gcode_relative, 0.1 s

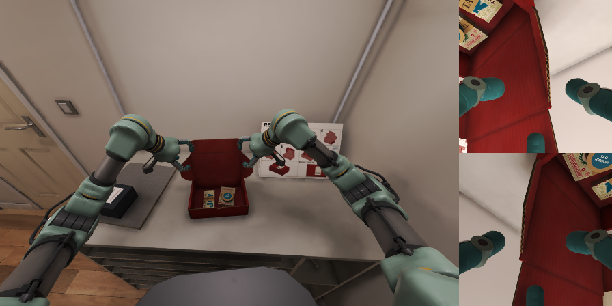R 592 -121 244, 50 34 -80, -35 92 17, 61, tips 0 -39 147, 33 19 146, -34 19 147. L 594 130 243, 50 -35 -79, 36 92 -17, 62, tips 0 38 146, 34 -20 147, -34 -20 147. Base. Camera 113 -7 633, 79 -7 -62, -9 -100 0

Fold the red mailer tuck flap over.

T1 G91 G1 X0.0 Y0.0 Z0.0 A0.0 B0.0 C0.0 S61.9
T2 G91 G1 X0.0 Y0.0 Z0.0 A0.0 B0.0 C0.0 S62.1
